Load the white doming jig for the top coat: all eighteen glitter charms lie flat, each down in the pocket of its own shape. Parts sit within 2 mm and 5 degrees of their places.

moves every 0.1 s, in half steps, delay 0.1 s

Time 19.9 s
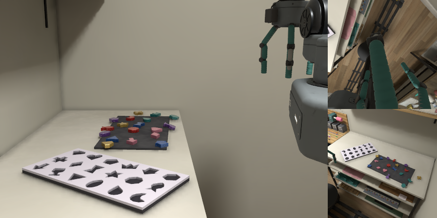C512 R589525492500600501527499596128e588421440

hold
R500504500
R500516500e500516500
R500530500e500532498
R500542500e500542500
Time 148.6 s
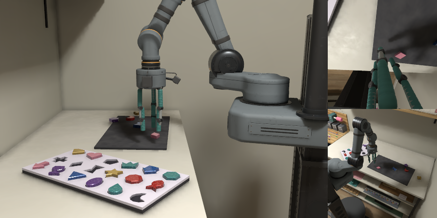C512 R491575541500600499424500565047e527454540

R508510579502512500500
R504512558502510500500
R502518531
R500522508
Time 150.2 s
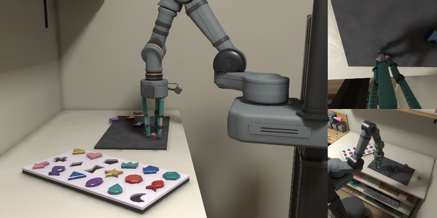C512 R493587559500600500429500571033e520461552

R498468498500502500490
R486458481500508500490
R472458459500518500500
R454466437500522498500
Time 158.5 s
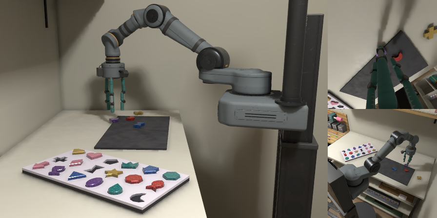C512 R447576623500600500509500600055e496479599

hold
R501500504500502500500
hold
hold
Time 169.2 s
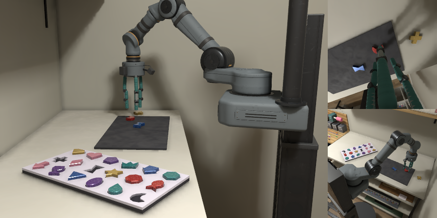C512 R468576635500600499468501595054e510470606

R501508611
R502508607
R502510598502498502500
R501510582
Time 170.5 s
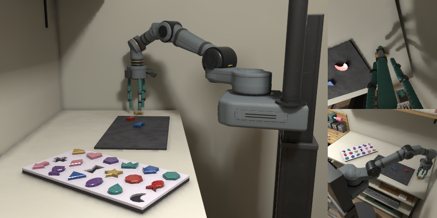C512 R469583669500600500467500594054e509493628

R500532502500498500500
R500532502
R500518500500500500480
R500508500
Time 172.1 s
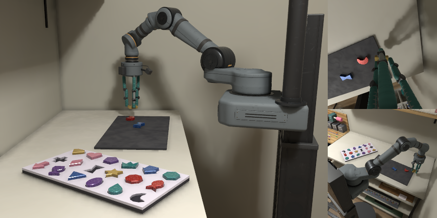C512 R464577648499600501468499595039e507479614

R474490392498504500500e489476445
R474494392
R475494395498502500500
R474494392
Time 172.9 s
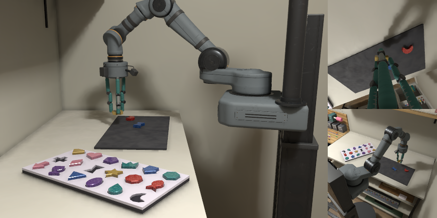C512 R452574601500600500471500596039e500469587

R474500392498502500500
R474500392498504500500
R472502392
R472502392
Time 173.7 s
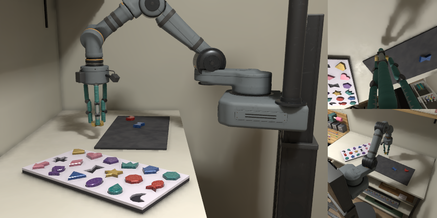C512 R439574554500600500475500597039e491471559

R472504392
R472504392500502502500
R472504392
R471506394500502502500
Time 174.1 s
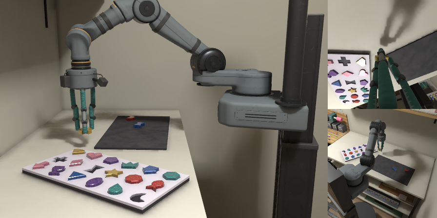C512 R433575530500600500476500597039e486477543

R471508394498502502500
R471508396500502502500
R473508402500502502500
R478508420500502502500
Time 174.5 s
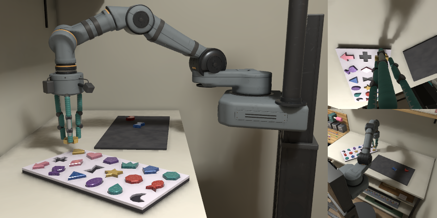C512 R427576508500600500478500597039e481487527

R484508441
R490514469
R496520491
R498518500
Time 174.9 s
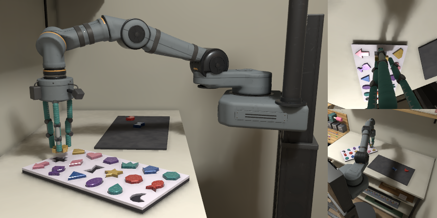C512 R424578494500600500479500598039e478497517

R498512500
R500506500500502500500
hold
hold
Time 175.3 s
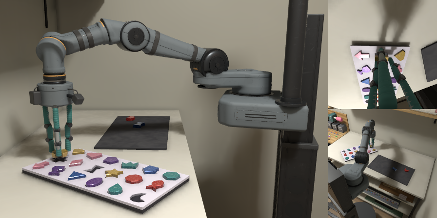C512 R424581494500600500479500598039e478498517

hold
hold
R498506502500498500500
R498514502500496502500
R500518502
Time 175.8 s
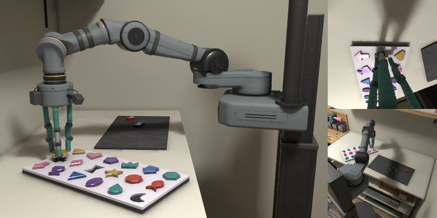C512 R424582494500600500479500598039e478499517

R500516500
R500512500
R500510500
R500506500
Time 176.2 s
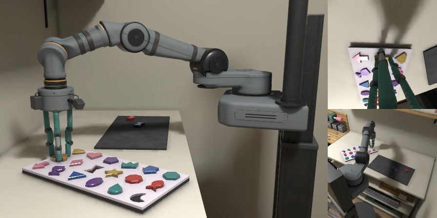C512 R423585495499600500478500597039e477499517

hold
hold
R500500500500500500510
R500500500500500500508
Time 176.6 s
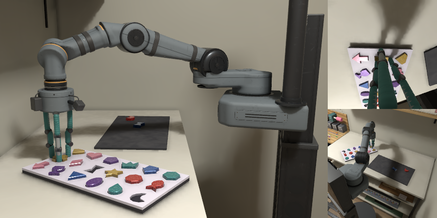C512 R423586495499600500478500597039e477499517

hold
hold
hold
hold
R500486500500500500490
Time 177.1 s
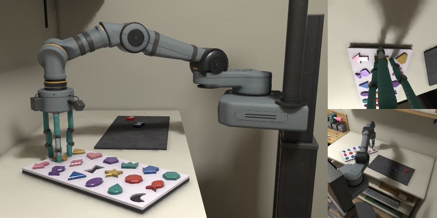C512 R423586495499600500478500597047e477499517

R503470505500502500500
R512460523500514500500
R523460548500528500500
R535466575500536498500
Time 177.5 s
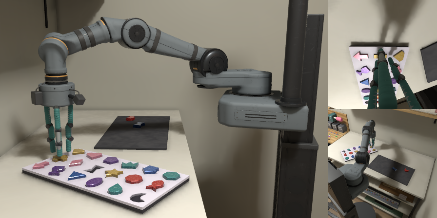C512 R424581496499600500482500598037e479495519

R546476593500538498500
R548484600500540498500
R550488601500540498500
R551492599500540498500e535454575
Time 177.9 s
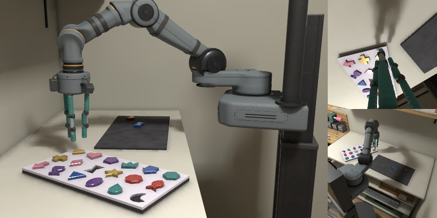C512 R433575515498600500510500599037e486479533

R551494599500540498500
R550496602500538498500
R550498601499538496500
R551500599501540496500
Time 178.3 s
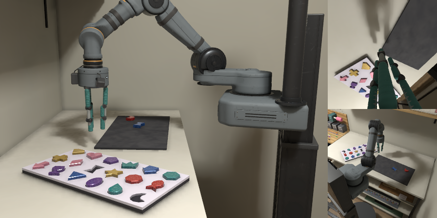C512 R444573536498600500539501592037e494469549

R548502600500540498500
R548502600500538498500
R548502600500538498500
R548502600500540498500
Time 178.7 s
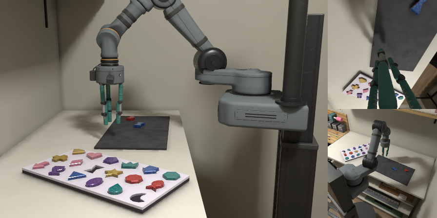C512 R455574558499600500564501577037e502463563

R550504601500540498500
R550506601502540498500
R549506598502540498500
R546506593500538498500
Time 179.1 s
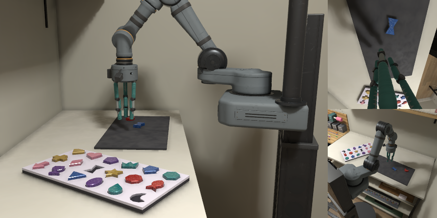C512 R465574580499600500584501554037e509460576

R543508589500538498500
R536508573500534498500
R526508552502528500500
R513514527502516500500
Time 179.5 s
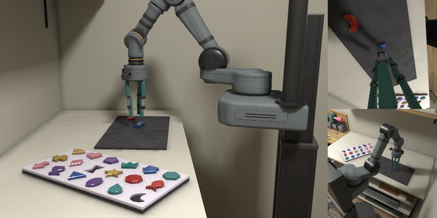C512 R475576599500600499596500529037e514459587

R504520509
R500520502
R500512500
R500504498
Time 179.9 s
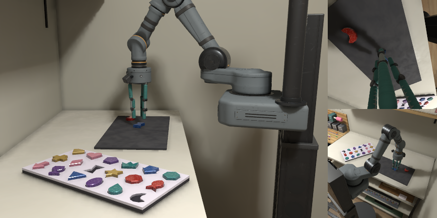C512 R476580602500600500598500522037e513461589

hold
hold
hold
R500516500
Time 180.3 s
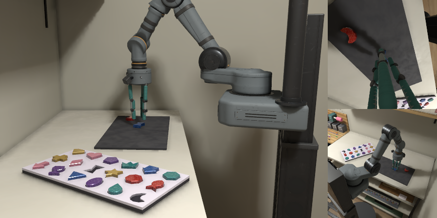C512 R477580602500600500598500522037e512461589

R500532498500498500500
R500530498
R498518500500498500480
R500510500
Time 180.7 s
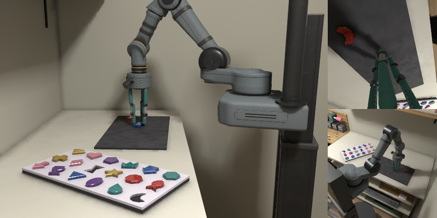C512 R477585602500600500597500523037e509463590

hold
R500502500
hold
hold
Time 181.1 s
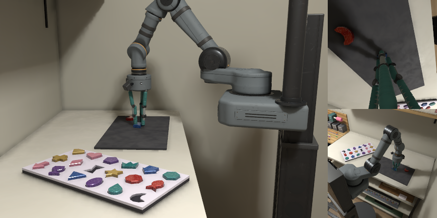C512 R476586602500600500597500523023e508464590

hold
R500500500500500500493
R500500500500500500504
hold
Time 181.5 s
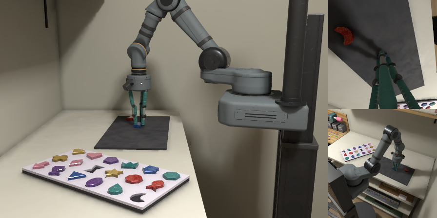C512 R476587602500600500597500523022e508464590

hold
R500486500500500500490
R499470496500502500500
R497460475500504500500
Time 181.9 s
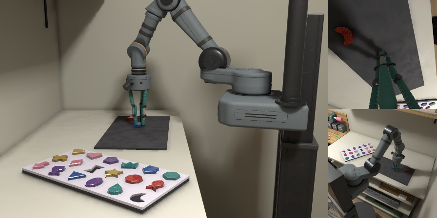C512 R476585602500600500597500523022e509463590

R492460451500504500500
R487466424500506498500
R485476405500506498500
R483484396500506500500
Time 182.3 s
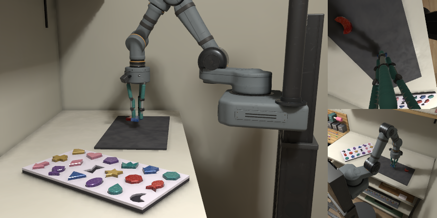C512 R475577592500600500598500520022e513459582

R481488394500506500500
R483492394500506500500
R481494394500506500500
R481496394498506500500
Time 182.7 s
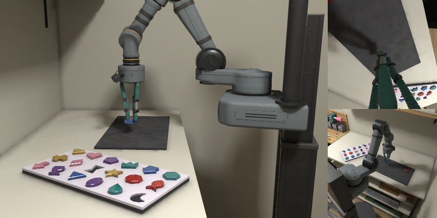C512 R471574569500600501599500515022e511457568

R481498394498506500500
R483500394498508500500
R481500396500506500500e486510442
R481500394500506500500
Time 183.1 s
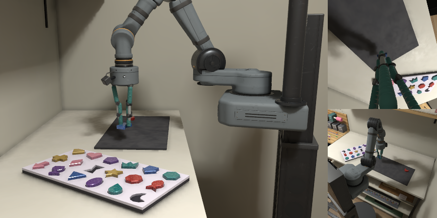C512 R467574546500600500599500510022e508458554

R481502394500506502500
R481502394498506502500
R481502394498506502500
R481504396498506500500
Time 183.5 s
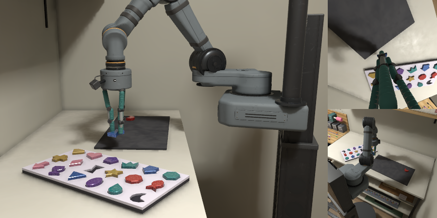C512 R463574523500600501600500506022e504461539

R483506396500506500500
R483506394500506502500
R483506394500506502500
R483508398500508502500
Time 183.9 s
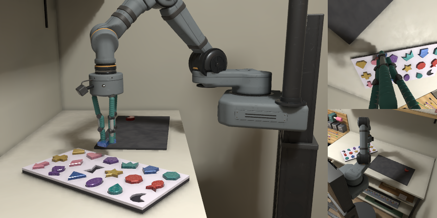C512 R459575500501600501600499501022e500466524

R483508406498508502500
R485508423498506502500
R489510445
R494516470
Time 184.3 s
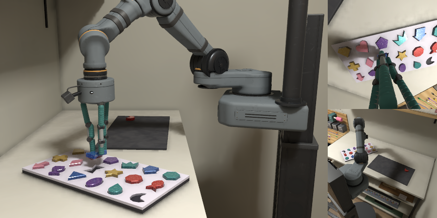C512 R456577480501600501600499495022e497474510

R498520491
R500518500
R500512500
hold
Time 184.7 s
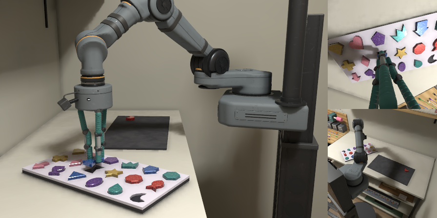C512 R455581476500600500600500495022e496477507

hold
hold
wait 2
R500508502
R500516502500498502500
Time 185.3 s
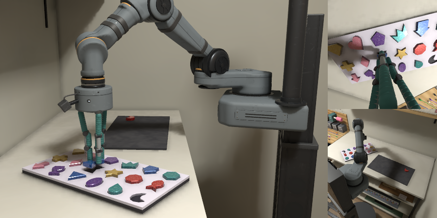C512 R455581476500600500600500495022e496477507

R500518502
R500516500
R500512500
R500510500
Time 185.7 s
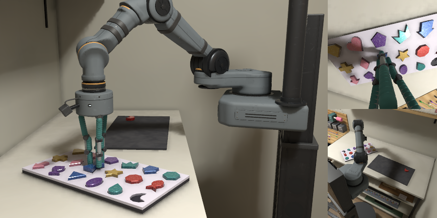C512 R455585477499600500600501496022e495478506

hold
R500502500
hold
hold
R500502500502500500510
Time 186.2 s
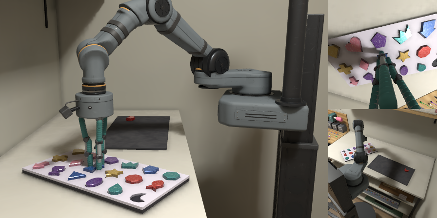C512 R455586477499600499600501496022e495479506

R500502500502500500508
hold
hold
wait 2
R500486500500500500511
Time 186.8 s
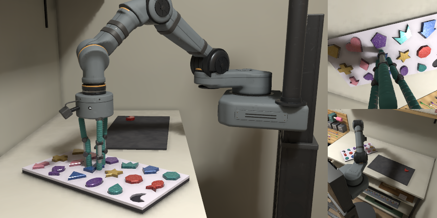C512 R455586477499600500600501496029e495479506

R501470504
R501462527
R503464554500502500500
R505470581500504500500
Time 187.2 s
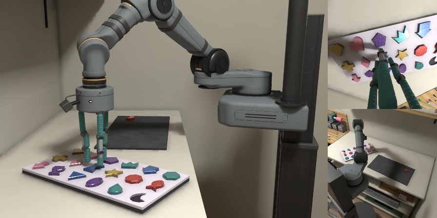C512 R455581479499600500600501496041e496475508

R508478600500504498500
R508484606500504498500
R508488608500504498500
R508492608500504498500
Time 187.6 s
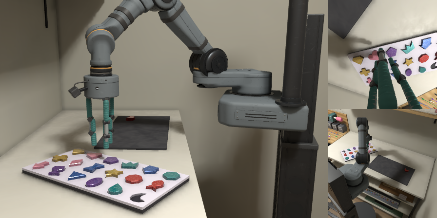C512 R456575499499600500600501493041e499467523

R508494610500504498500
R508496610500504498500
R508496608500504500500
R508496608502504500500
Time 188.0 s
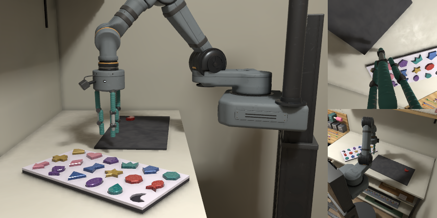C512 R458574522499600499600501490041e501462538

R508498608502504498500
R508500608500504498500
R508500608500504498500
R508500608
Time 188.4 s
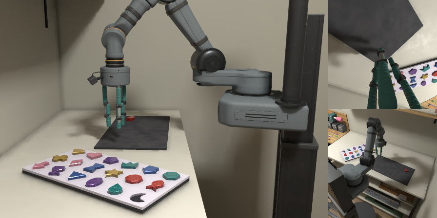C512 R460574546499600499599501488041e504460553

R508500608502504500500
R508502608502504500500
R508502608500504500500
R508502608500504500500e508508571
